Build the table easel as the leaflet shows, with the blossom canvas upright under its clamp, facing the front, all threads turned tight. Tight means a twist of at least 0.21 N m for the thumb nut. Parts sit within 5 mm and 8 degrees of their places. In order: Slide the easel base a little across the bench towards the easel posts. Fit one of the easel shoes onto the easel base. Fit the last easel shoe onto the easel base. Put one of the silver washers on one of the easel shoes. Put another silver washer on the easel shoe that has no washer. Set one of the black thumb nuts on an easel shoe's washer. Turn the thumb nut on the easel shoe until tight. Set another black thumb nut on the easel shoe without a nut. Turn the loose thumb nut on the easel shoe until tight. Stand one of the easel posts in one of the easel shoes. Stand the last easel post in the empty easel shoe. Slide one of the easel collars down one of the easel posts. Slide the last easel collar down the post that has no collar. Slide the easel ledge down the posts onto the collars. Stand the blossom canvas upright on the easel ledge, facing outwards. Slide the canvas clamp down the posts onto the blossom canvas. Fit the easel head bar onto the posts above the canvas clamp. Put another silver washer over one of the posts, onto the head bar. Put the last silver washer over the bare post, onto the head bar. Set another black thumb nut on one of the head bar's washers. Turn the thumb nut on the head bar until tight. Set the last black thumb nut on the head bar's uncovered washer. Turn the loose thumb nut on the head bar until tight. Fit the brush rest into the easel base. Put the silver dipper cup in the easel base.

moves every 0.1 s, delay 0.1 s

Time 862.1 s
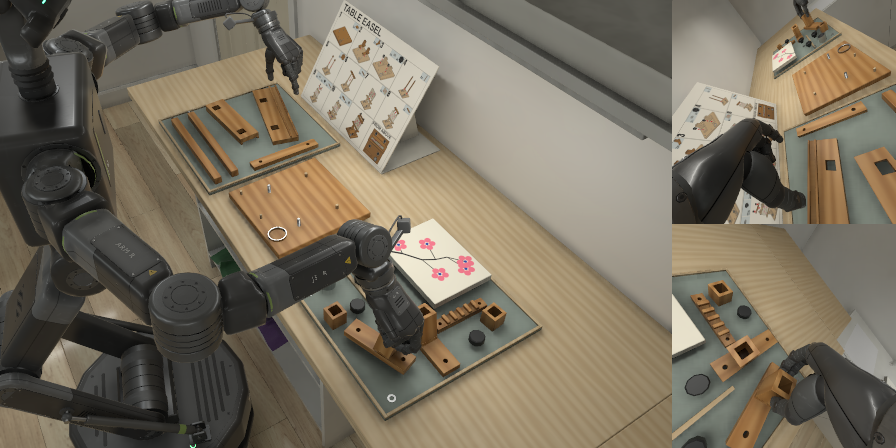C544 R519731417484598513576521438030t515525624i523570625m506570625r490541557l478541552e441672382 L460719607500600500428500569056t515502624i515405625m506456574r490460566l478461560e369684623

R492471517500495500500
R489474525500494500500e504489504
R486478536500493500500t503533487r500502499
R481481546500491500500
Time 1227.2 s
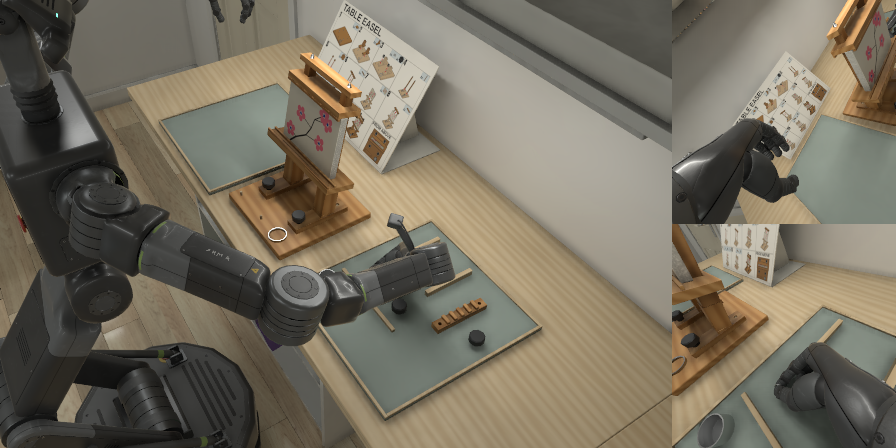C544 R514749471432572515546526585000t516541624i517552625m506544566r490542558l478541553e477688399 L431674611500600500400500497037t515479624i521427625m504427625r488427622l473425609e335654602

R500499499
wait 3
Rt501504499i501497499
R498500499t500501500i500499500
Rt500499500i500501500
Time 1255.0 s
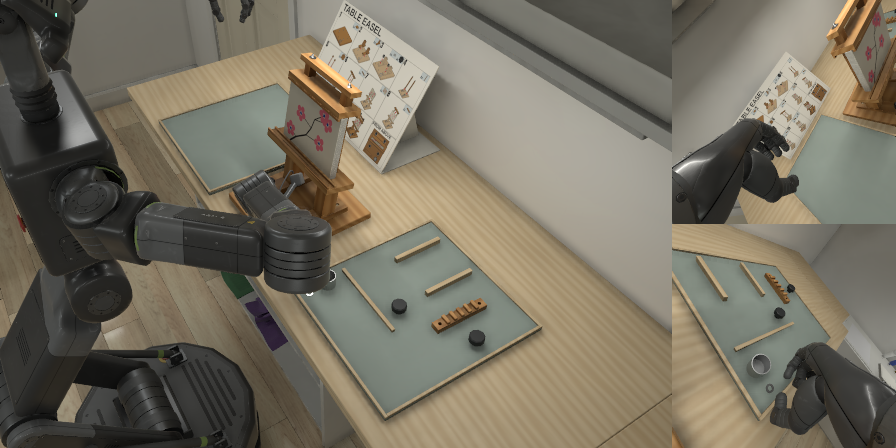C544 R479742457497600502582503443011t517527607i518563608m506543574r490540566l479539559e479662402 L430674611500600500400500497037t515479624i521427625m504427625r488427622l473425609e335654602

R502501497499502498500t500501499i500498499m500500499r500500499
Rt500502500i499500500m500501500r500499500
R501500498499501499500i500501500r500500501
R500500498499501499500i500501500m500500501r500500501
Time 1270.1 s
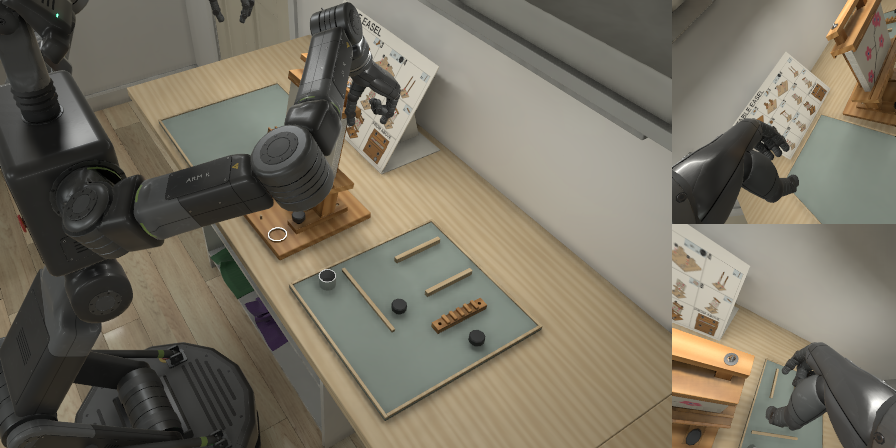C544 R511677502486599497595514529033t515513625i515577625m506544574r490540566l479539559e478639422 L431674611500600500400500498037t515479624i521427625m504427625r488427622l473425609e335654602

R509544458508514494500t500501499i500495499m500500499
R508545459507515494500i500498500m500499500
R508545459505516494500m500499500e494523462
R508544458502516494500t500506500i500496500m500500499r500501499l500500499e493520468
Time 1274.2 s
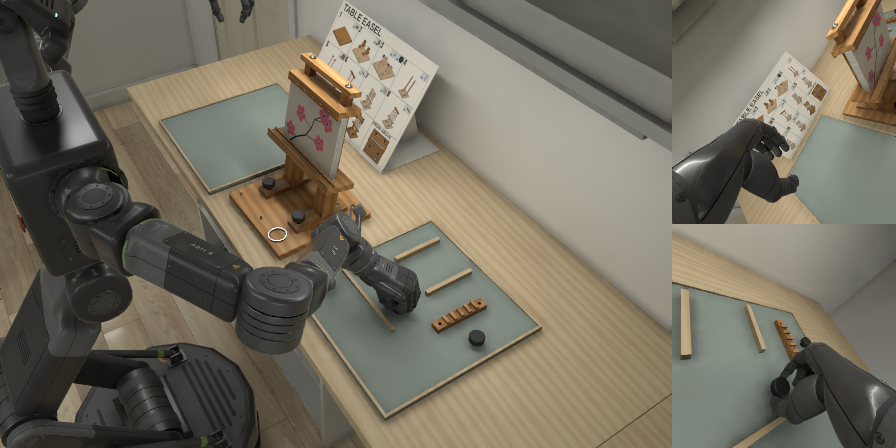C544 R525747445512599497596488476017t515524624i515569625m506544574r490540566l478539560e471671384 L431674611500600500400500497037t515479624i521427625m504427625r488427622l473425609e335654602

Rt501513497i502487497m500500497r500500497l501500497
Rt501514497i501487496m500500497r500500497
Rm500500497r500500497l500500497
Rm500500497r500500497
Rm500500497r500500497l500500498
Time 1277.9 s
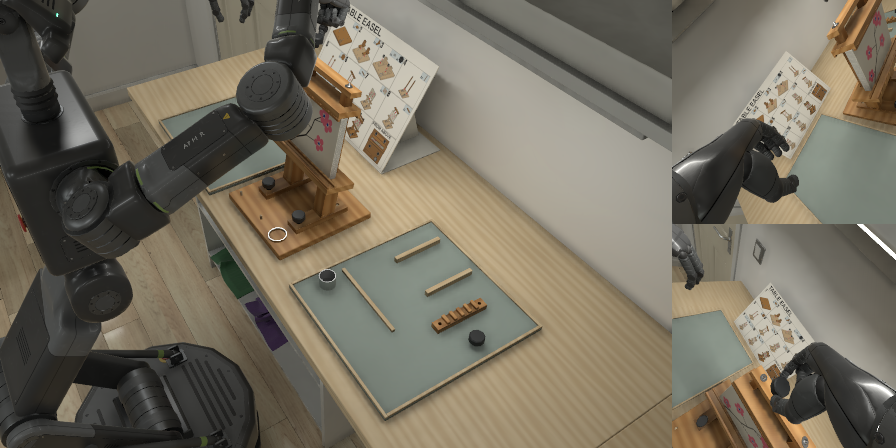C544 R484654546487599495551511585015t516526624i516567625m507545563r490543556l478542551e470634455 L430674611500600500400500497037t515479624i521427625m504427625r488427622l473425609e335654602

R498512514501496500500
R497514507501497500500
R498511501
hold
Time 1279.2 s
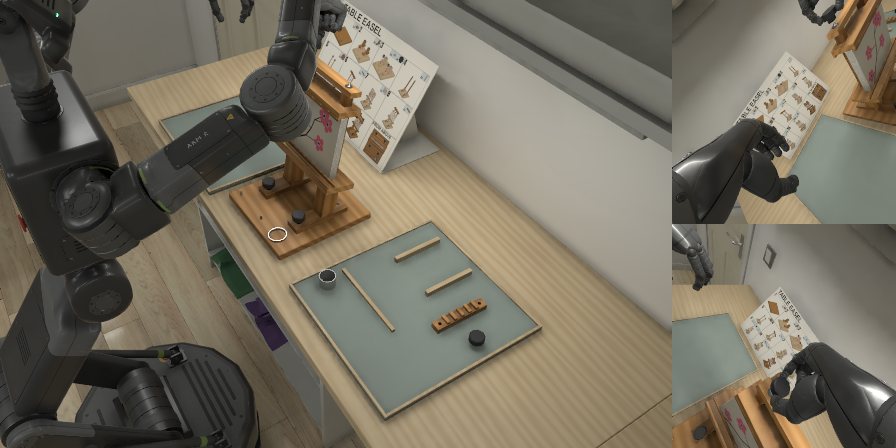C544 R483661553486599496545510589015t516526624i516567625m507545563r490543556l478542551e470638460 L430674611500600500400500497037t515479624i521427625m504427625r488427622l473425609e335654602

R499503498
R499503498
R499503498
R499503498
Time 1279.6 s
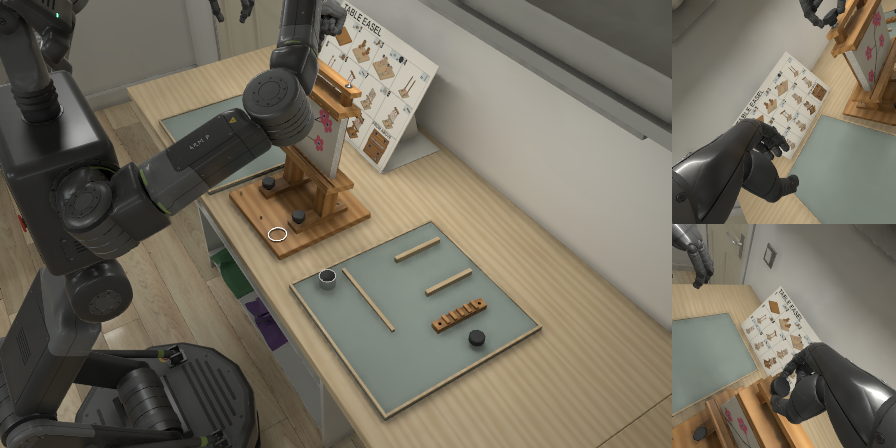C544 R482663553487599496545509589015t516526624i516567625m507545563r490543556l478542551e471639459 L430674611500600500400500498037t515479624i521427625m504427625r488427622l473425609e335654602

R499502498
R500499498
hold
hold
hold
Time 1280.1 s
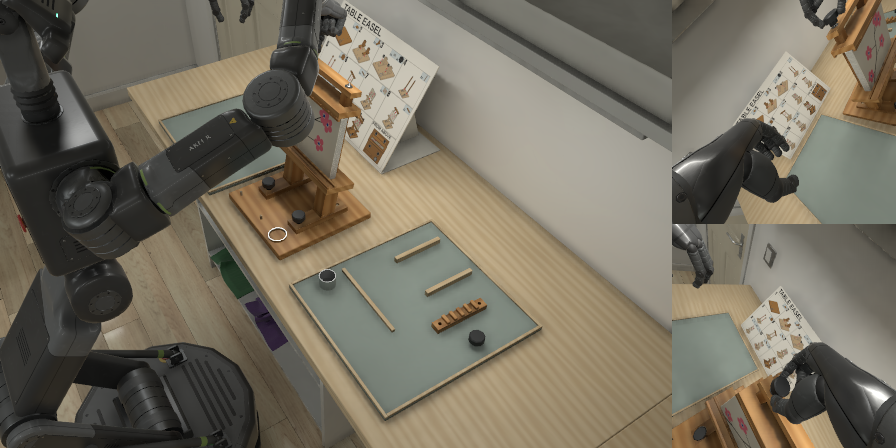C544 R483663553487599496545509589015t516526624i516567625m507545563r490543556l478542551e471640459 L430674611500600500400500497037t515479624i521427625m504427625r488427622l473425609e335654602

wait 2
Rt501505499i501495499m500500501r500500501l500500501
Rt500496500i500504500m500500502r500499502
Rt498495500i501504500m500500503r500499502l500499502
Rt493497500i507502500r500499502l501499502
Rt486502500i513498500m500500502r500500502
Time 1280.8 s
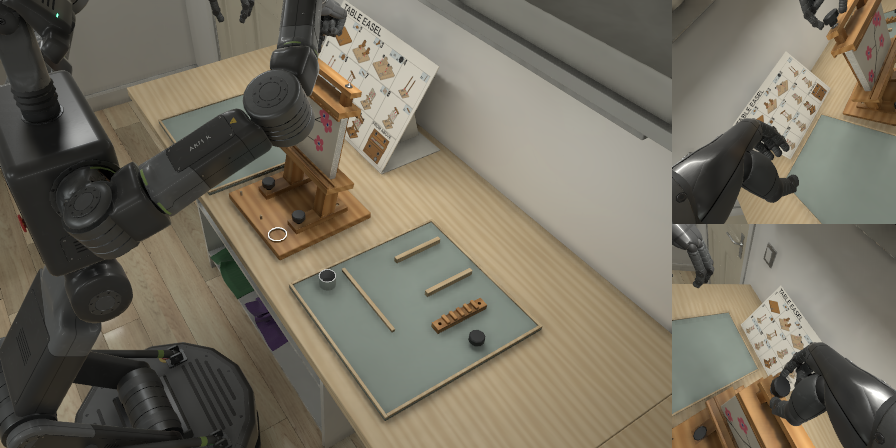C544 R483663553486599496545510589020t515523624i517571625m507545566r490542558l478541553e471640459 L430674611500600500400500497037t515479624i521427625m504427625r488427622l473425609e335654602

Rt484507500i516493500m500500502l501500502
Rt489509500i511492500r500500501
Rt497509500i503492499m500500502r500500501
Rt504510499i496491498r500500501
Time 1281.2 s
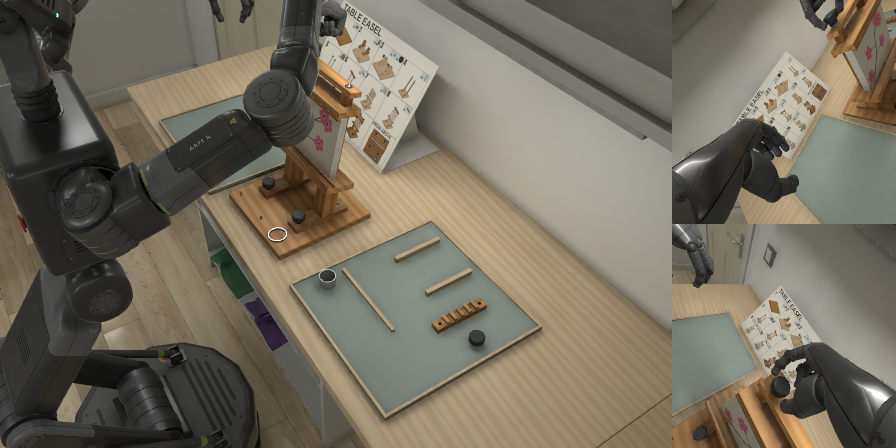C544 R483663553486599496545509589010t498529624i534564625m507545568r490542560l479541555e471640459 L430674611500600500400500497037t515479624i521427625m504427625r488427622l473425609e335654602

Rt508511499i493490498l500500501
Rt509507500
Rt509506500i495493498r500500501
Rt510505499i494494497m500500501
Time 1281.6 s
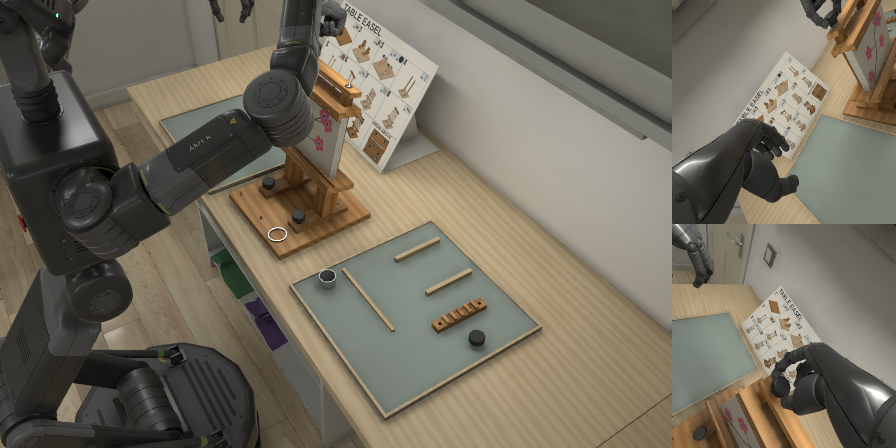C544 R483663553486599496545509589005t500533624i531561625m507545569r490542561l478541556e471640459 L430674611500600500400500497037t515479624i521427625m504427625r488427622l473425609e335654602

Rt511505498i493494497
Rt512505498i492494497
Rt513507498i492494497
Rt513508498i492493497
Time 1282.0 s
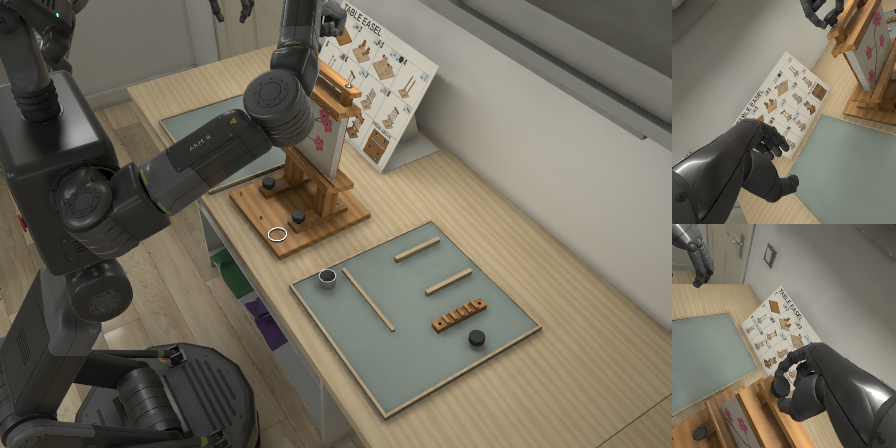C544 R483663553486599496545509589012t505528624i525565625m507545570r490542561l478541556e471640459 L430674611500600500400500497037t515479624i521427625m504427625r488427622l473425609e335654602

Rt512510498i493491498
hold
Rt504500500i497500500
Rt502497499i498503499
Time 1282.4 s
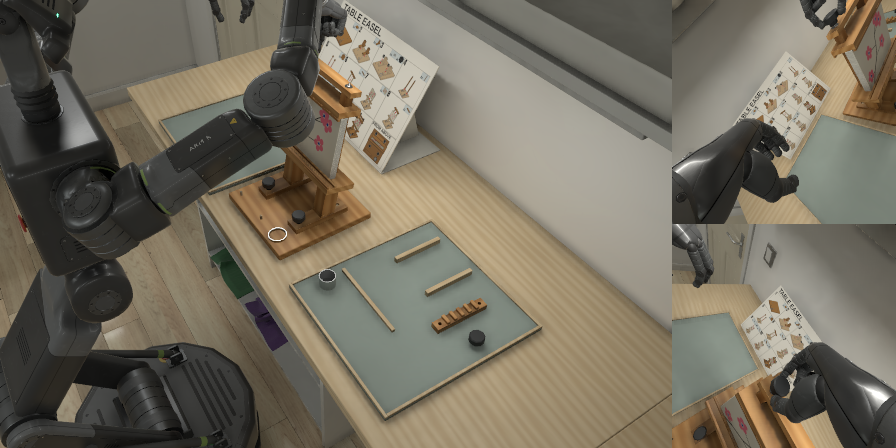C544 R483663553486599496545510589015t516526625i516568626m507545570r490542561l478541556e471640459 L430674611500600500400500498037t515479624i521427625m504427625r488427622l473425609e335654602

Rt501496499i499504499
Rt497497500i504503500
Rt488500500i511500500
Rt482505500i516494500
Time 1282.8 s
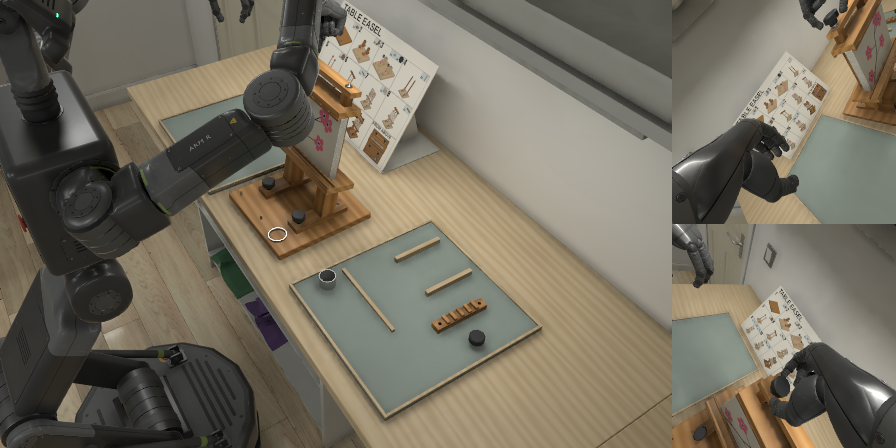C544 R483663553486599496545509589021t515522624i517572625m507545570r490542561l478541556e471640459 L430674611500600500400500497037t515479624i521427625m504427625r488427622l473425609e335654602

Rt484509500i515492500
Rt492509500i507491500
Rt502510500i499491499
Rt508511499i494489498
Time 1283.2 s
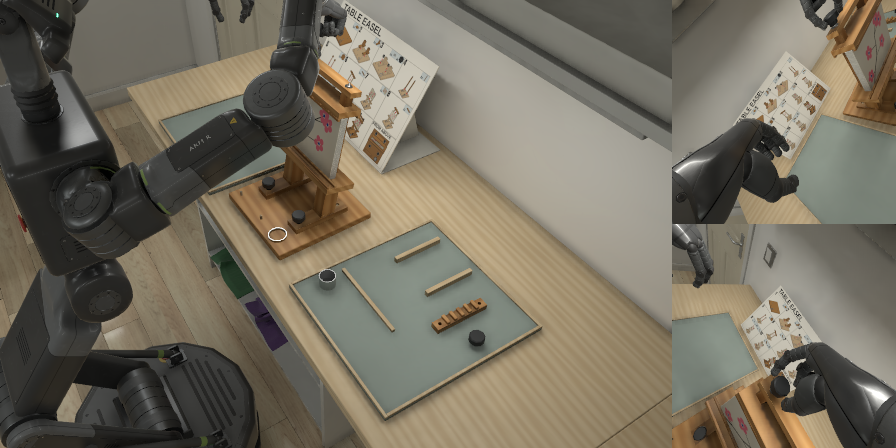C544 R483663553487599496545509589008t497531624i533563625m507545570r490542561l478541556e471640459 L430674611500600500400500497037t515479624i521427625m504427625r488427622l473425609e335654602

Rt509507500i494492498
Rt509506500
Rt509505499i494494497l500500501
Rt511505499i494494497
Rt512505498i492494497
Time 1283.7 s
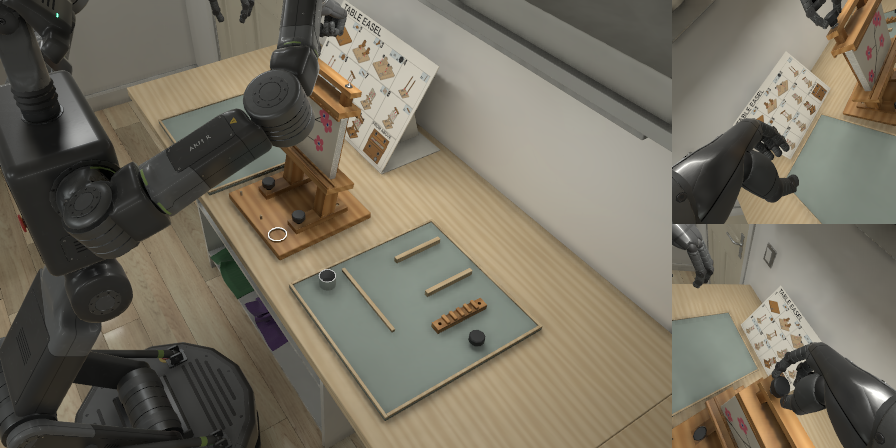C544 R483663553487599496545509589006t500532624i530562625m507545570r490542561l478541556e471640459 L430674611500600500400500497037t515479624i521427625m504427625r488427622l473425609e335654602

Rt513506498i492494497
Rt513507498i491493497
Rt512509498i493492498
Rt510510498i495490498
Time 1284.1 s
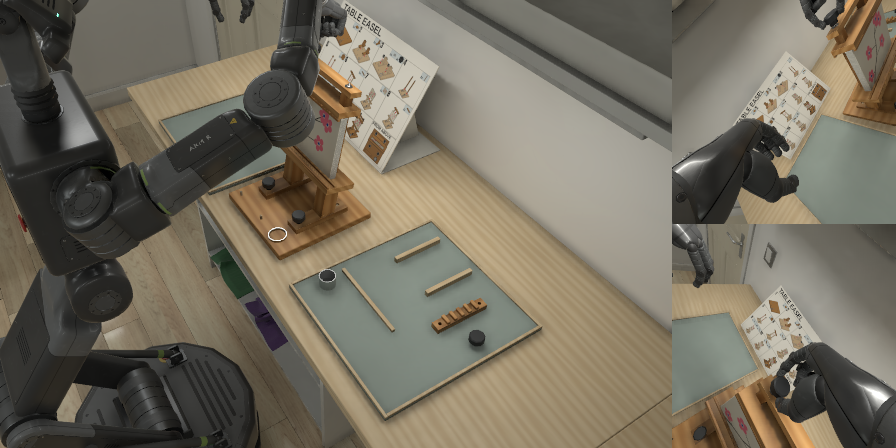C544 R483663553486599496545510589014t509527624i521567625m507545570r490542561l478541557e471640459 L430674611500600500400500498037t515479624i521427625m504427625r488427622l473425609e335654602

Rt506500500i497500500
Rt503498500i498502500
Rt502496499i499504499
Rt499497499i501503499
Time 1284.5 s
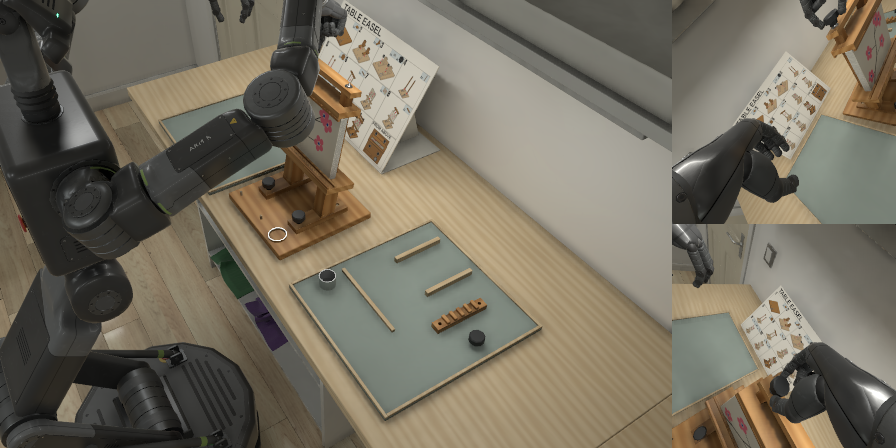C544 R483663553486599496545509589017t516525625i515569626m507545570r490542561l478541557e471640459 L430674611500600500400500498037t515479624i521427625m504427625r488427622l473425609e335654602

Rt491499500i508501500
Rt484503500i515496500
Rt483508500i517492500
Rt489509500i511491500
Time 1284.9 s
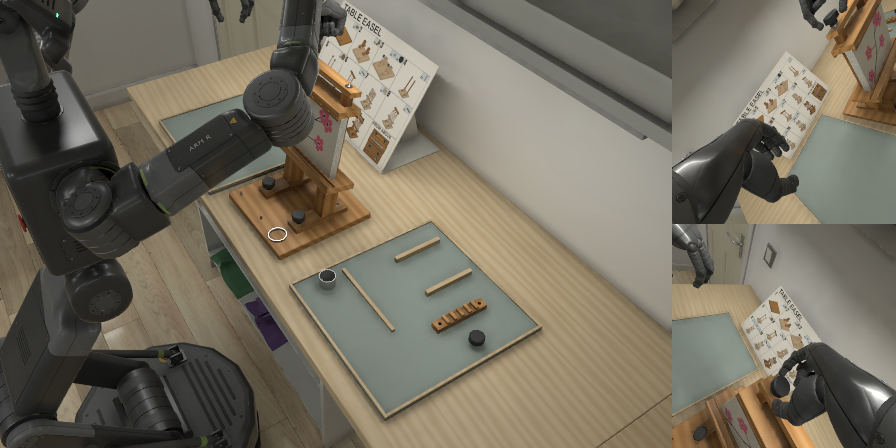C544 R483663553487599496545509589020t508523624i523571625m507545570r490542561l478541557e471640459 L430674611500600500400500497037t515479624i521427625m504427625r488427622l473425609e335654602

Rt498509500i502491499
Rt505510499i495490498
Rt508510499i493490498
Rt509506500i494493498
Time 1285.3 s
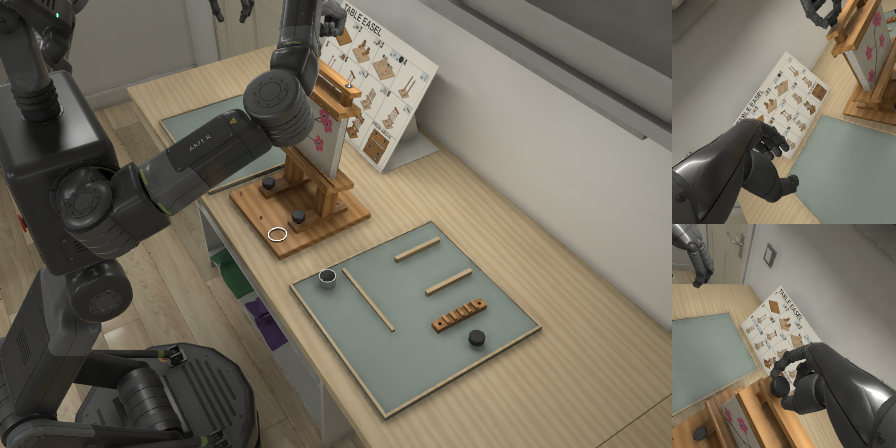C544 R483663553486599496545509589005t499533624i533561625m507545570r490542561l478541557e471640459 L430674611500600500400500497037t515479624i521427625m504427625r488427622l473425609e335654602

hold
Rt510505499i494494497
Rt512505498i493494497
Rt513505498i492494497
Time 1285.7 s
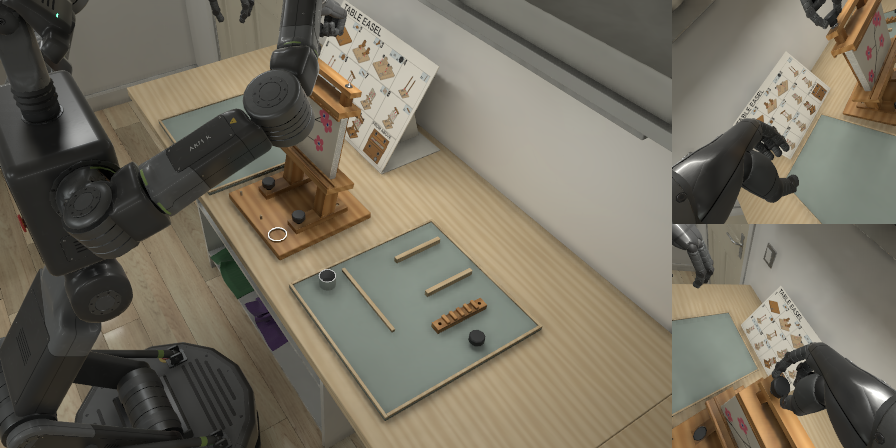C544 R483663553487599496545509589007t501532624i530562625m507545570r490542561l478541557e471640459 L430674611500600500400500497037t515479624i521427625m504427625r488427622l473425609e335654602

Rt513507498i491494497
Rt512508498i491492498
Rt511510498
Ri497490497
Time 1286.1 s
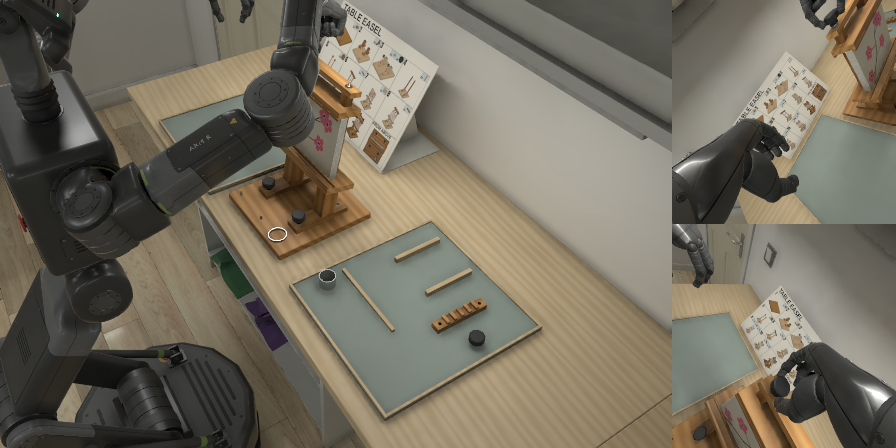C544 R483663553486599496545510589014t511527624i519567625m507545570r490542561l478541557e471640459 L430674611500600500400500498037t515479624i521427625m504427625r488427622l473425609e335654602

Rt504499499i498501499
Rt502496499i498504499
Ri499504500
Rt495497500i505502500
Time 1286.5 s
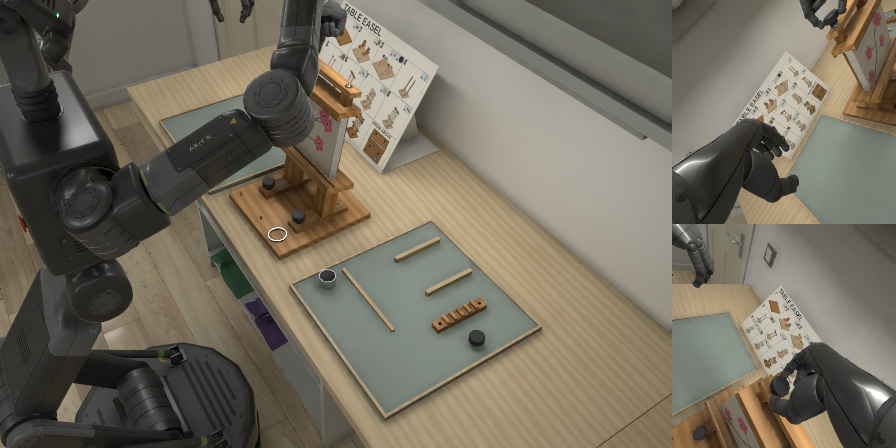C544 R483663553486599496545510589018t517524624i515570625m507545570r490542561l478541557e471640459 L430674611500600500400500498037t515479624i521427625m504427625r488427622l473425609e335654602

Rt487501500i513498500
Rt482506500i517494500
Rt485509500i514492500
Rt494510500i506492499
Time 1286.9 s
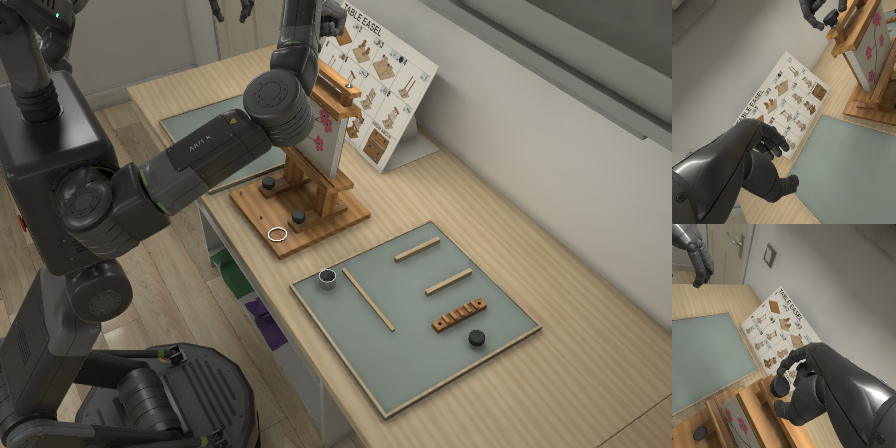C544 R483663553487599496545509589018t505524624i527569625m507545570r490542561l478541557e471640459 L430674611500600500400500497037t515479624i521427625m504427625r488427622l473425609e335654602

Rt503510500i498490499
Rt508511499i493489498
Rt509506500i494492498
Ri494493498
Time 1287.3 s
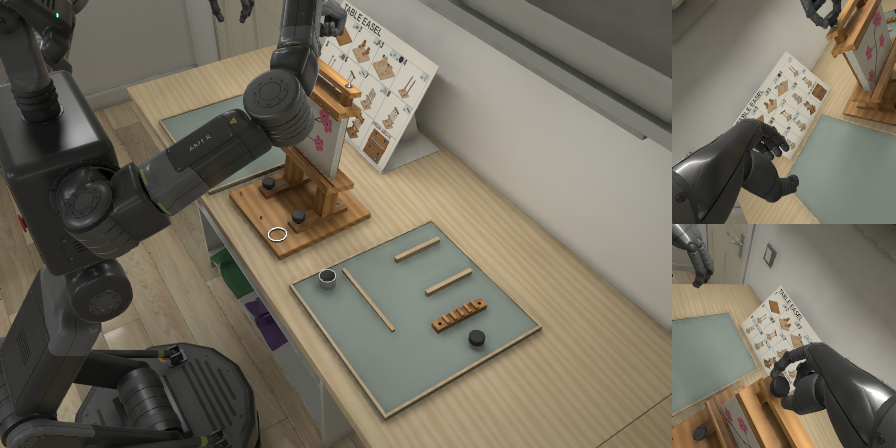C544 R483663553486599496545509589004t499534624i532561625m507545570r490542561l478541557e471640459 L430674611500600500400500497037t515479624i521427625m504427625r488427622l473425609e335654602

Rt510505500i494494498
Rt511505499i493494497
Rt512506498i492494497
Rt513506498i492494497
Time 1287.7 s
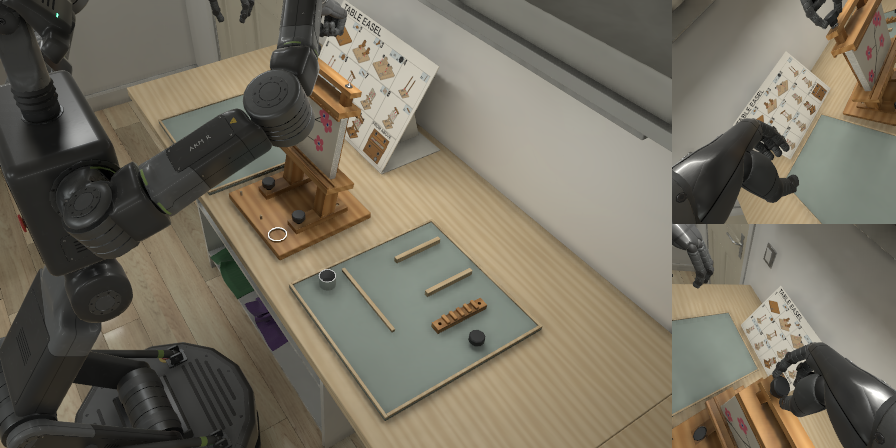C544 R483663553486599496545509589008t502531624i529563625m507545570r490542561l478541557e471640459 L430674611500600500400500497037t515479624i521427625m504427625r488427622l473425609e335654602

Rt513508497i492493497
Rt512509497i493492497
Rt510510497i495490497
Rt504500500i496500500
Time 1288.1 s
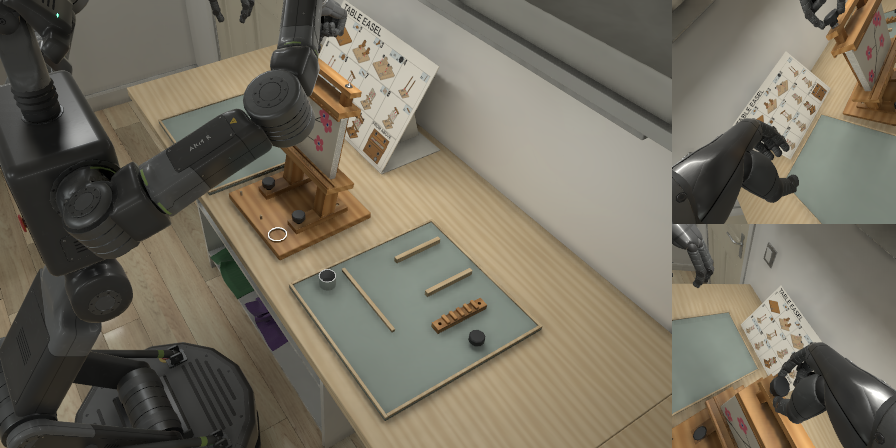C544 R483663553486599496545510589015t513527624i518567625m507545570r490542561l478541557e471640459 L430674611500600500400500498037t515479624i521427625m504427625r488427622l473425609e335654602

Rt502497500i498503500
Rt501496500i499504500
Rt498497500i503503500
Rt490499500i510500500
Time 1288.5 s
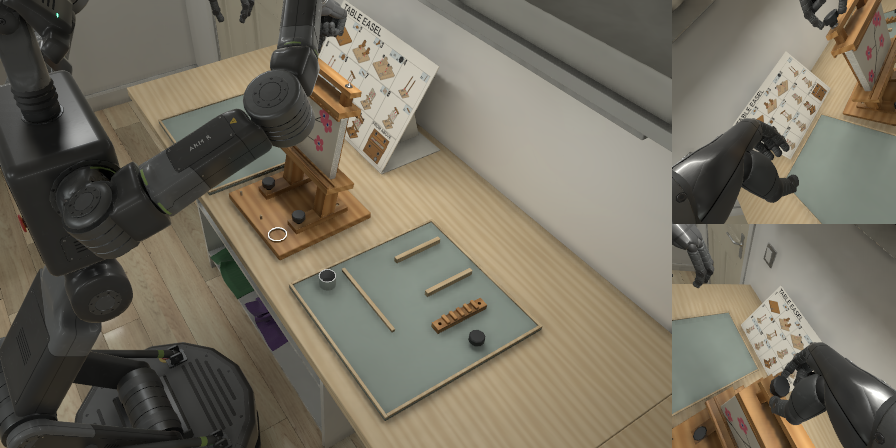C544 R483663553486599496545509589019t517524624i515570625m507545570r490542561l478541557e471640459 L430674611500600500400500498037t515479624i521427625m504427625r488427622l473425609e335654602

Rt484504500i516495500
Rt483508500i516492500
Rt490509500i509492500
Rt499510500i500491499
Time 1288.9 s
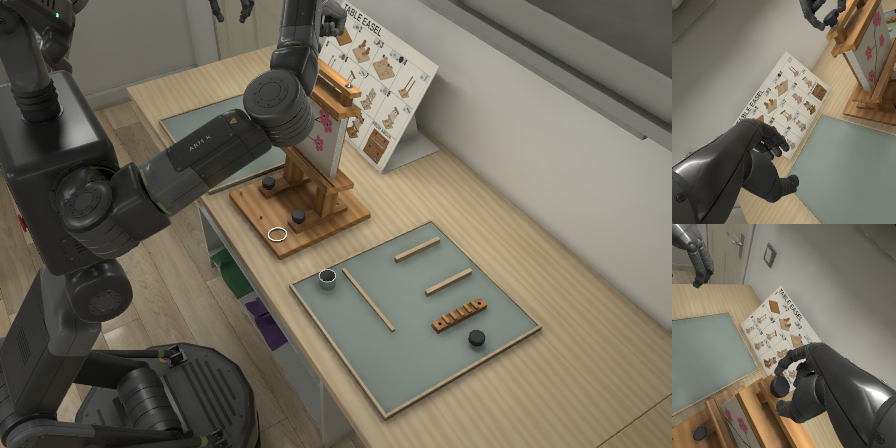C544 R483663553486599496545509589016t501526624i531567625m507545570r490542561l478541557e471640459 L430674611500600500400500497037t515479624i521427625m504427625r488427622l473425609e335654602

Rt507511499i494490498
Rt508510499i493490497
Rt509505500i495493498
Ri495494498
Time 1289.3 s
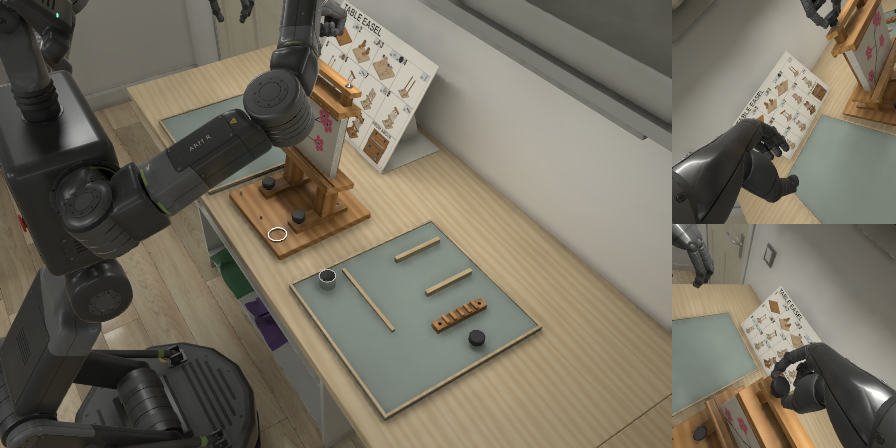C544 R483663553486599496545509589004t499534624i531560625m507545570r490542561l478541557e471640459 L430674611500600500400500497037t515479624i521427625m504427625r488427622l473425609e335654602

Rt511504499i494495497
Rt511504498i492495497
Rt513505498i492494497
Rt513507498i492493498
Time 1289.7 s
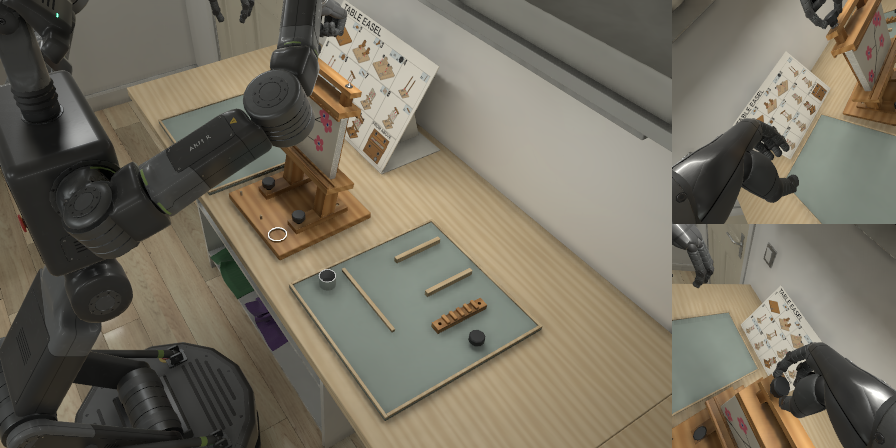C544 R483663553486599496545510589009t503530624i527564625m507545570r490542561l478541557e471640459 L430674611500600500400500497037t515479624i521427625m504427625r488427622l473425609e335654602

Rt512508498i493492498
Rt511510497i494491497
hold
Rt503498500i497502500
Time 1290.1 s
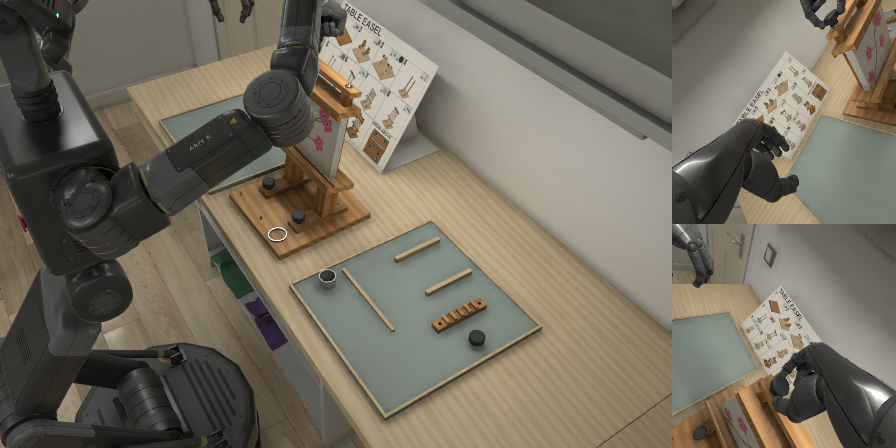C544 R483663553486599496545510589015t514527624i517568625m507545570r490542561l478541557e471640459 L430674611500600500400500498037t515479624i521427625m504427625r488427622l473425609e335654602

Rt502495500i499504500
Rt499496500i500504500
R499499498t493498500i507502500
Rt485503500i514498500
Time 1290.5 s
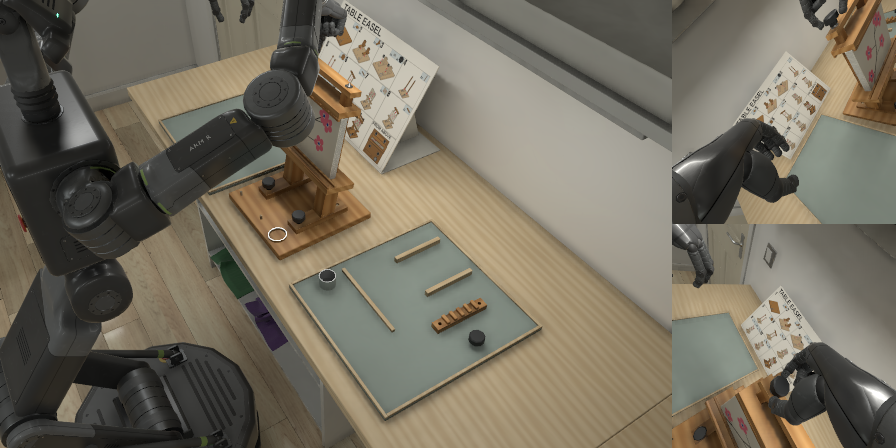C544 R483663553486599496545509589020t517523624i515571625m507545570r490542561l478541557e471640459 L430674611500600500400500497037t515479624i521427625m504427625r488427622l473425609e335654602

Rt482507500i517493500
Rt487509500i512491500
Rt496509500i503491499
Rt505510499i496490498
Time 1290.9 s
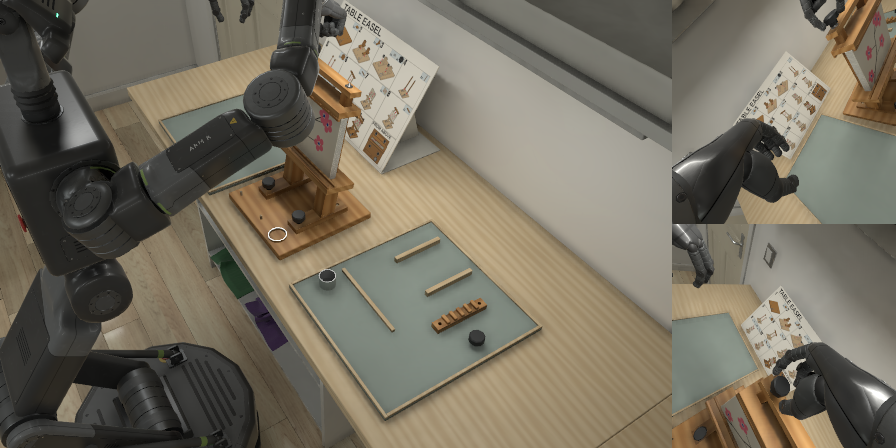C544 R482663553487599496545509589013t498528625i533566626m507545570r490542561l478541557e471640459 L430674611500600500400500497037t515479624i521427625m504427625r488427622l473425609e335654602

Rt509511499i494490497
Rt509506500i495493498
Rt509505500i494494498
Rt510505499
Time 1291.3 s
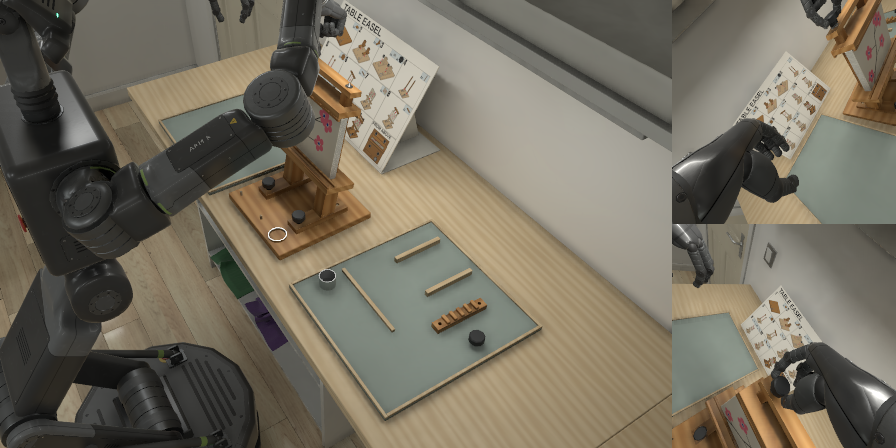C544 R482663553486599496545509589004t500534624i531561625m507545570r490542561l478541557e471640459 L430674611500600500400500497037t515479624i521427625m504427625r488427622l473425609e335654602

Rt511505498i493494497
Rt512505498i492494497
Rt512506498i491494497
Rt512508498i492493498
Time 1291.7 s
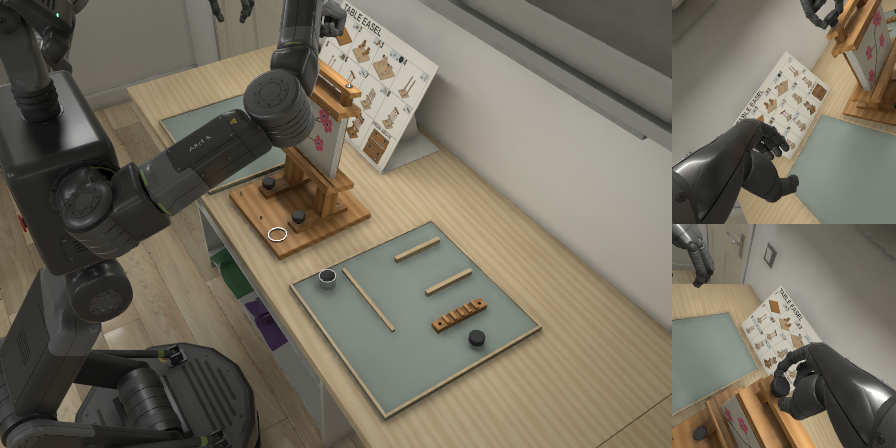C544 R482663553486599496545510589011t505529624i526565625m507545570r490542561l478541557e471640459 L430674611500600500400500497037t515479624i521427625m504427625r488427622l473425609e335654602

Rt511509497i494491497
Rt509510497
Rt504500500i497501500
Rt502497500i498504500
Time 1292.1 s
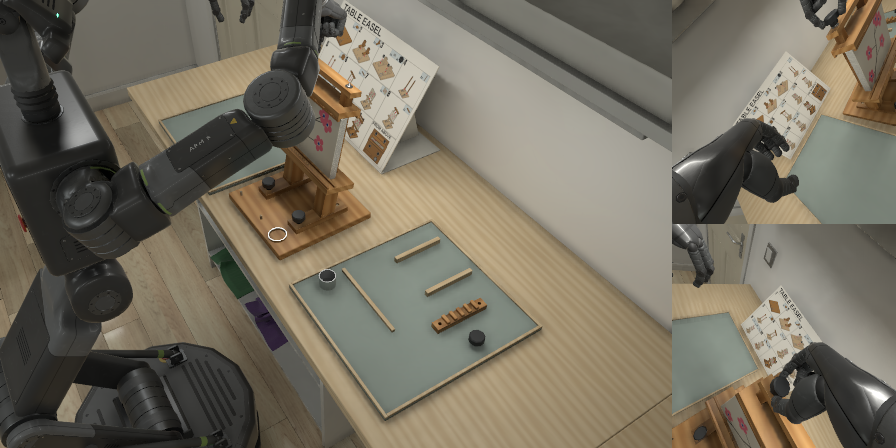C544 R482663553486599496545510589015t514526624i517567625m507545570r490542561l478541557e471640459 L430674611500600500400500497037t515479624i521427625m504427625r488427622l473425609e335654602

Rt502496500i499505500
Rt497497500i504503500
Rt488500500i511499500
Rt482506500i516494500
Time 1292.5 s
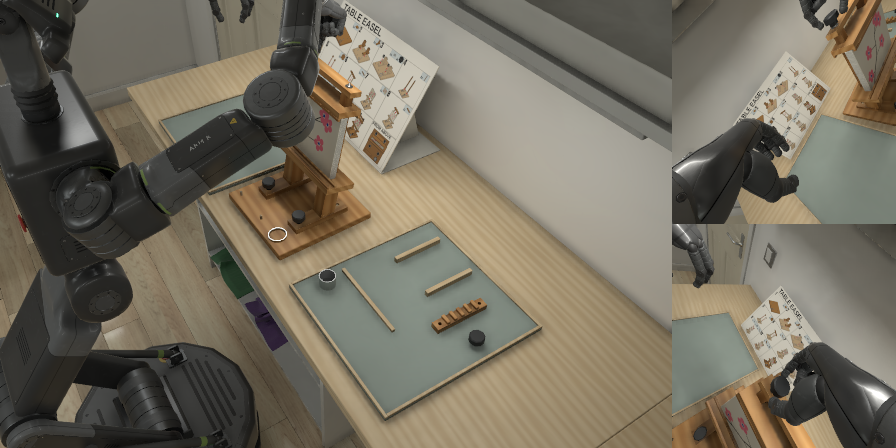C544 R482663553486599496545509589021t517522624i516572625m507545570r490542561l478541557e471640459 L430674611500600500400500497037t515479624i521427625m504427625r488427622l473425609e335654602

Rt484509500i515492500
Rt492509499i507492499
Rt502510499i499491498
Rt507511499i494489498
